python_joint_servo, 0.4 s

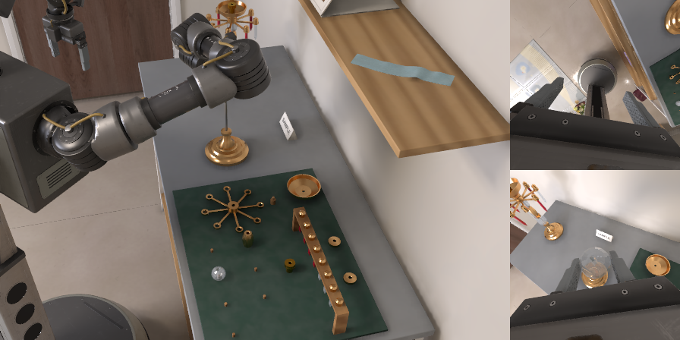R joints 116 41 -108 120 -71 -29 -12, 611 -268 322, 72 -2 -70, -2 -100 0, 53. L joints 135 20 -102 130 -65 34 -157, 368 120 365, 0 0 -100, 0 -100 0, 110. Torso joints 763. Base. Camera -570 -1138 1312, 61 41 -68, 57 -82 1
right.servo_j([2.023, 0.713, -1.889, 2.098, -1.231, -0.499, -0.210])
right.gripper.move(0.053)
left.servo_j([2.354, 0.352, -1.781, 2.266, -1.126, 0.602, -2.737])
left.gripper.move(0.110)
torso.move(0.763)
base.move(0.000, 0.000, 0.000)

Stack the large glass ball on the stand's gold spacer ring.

right.servo_j([2.018, 0.557, -1.890, 1.992, -1.231, -0.479, -0.151])
right.gripper.move(0.043)
left.servo_j([2.353, 0.351, -1.779, 2.270, -1.124, 0.599, -2.732])
torso.move(0.764)
